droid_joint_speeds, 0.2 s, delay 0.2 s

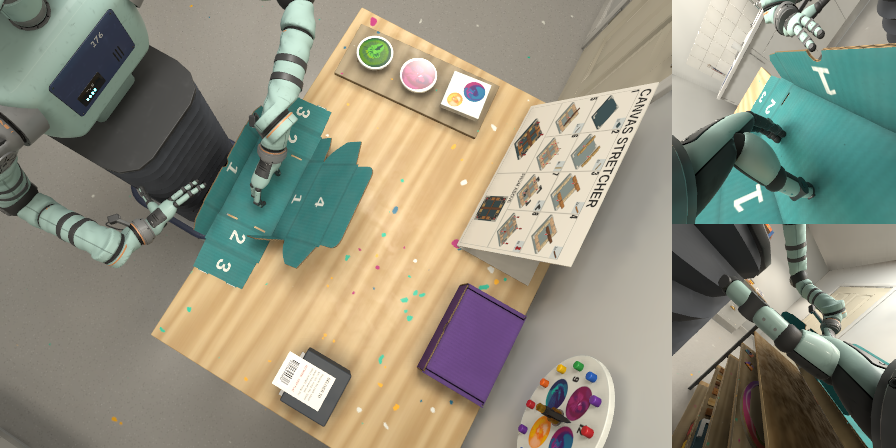R joints -17 16 -1 126 103 -85 -45, 279 -133 824, 18 49 -85, 29 80 52, 81, tips 103 15 34, 22 120 81, 4 129 86. L joints 68 43 -73 103 90 -52 -8, 442 5 864, 14 -1 -99, -1 100 -1, 70, tips 13 3 104, 17 -80 106, 4 -80 105. Torso joints 253. Base. Camera 726 -166 1902, -9 17 -98, 86 50 1

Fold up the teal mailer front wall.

[-0.01, 0.00, 0.00, 0.00, 0.01, 0.00, -0.01, 0.00, 0.000, 0.000, 0.000, 0.000, 0.000, 0.000, 0.000, 0.000, 0.000, 0.37, 0.00, -0.09, 0.09, 0.01, -0.41, 0.93, 0.00, -0.001, 0.044, -0.006, 0.007, -0.038, -0.006, 0.000, -0.037, 0.000, 0.001, 0.000, 0.000, 0.00]
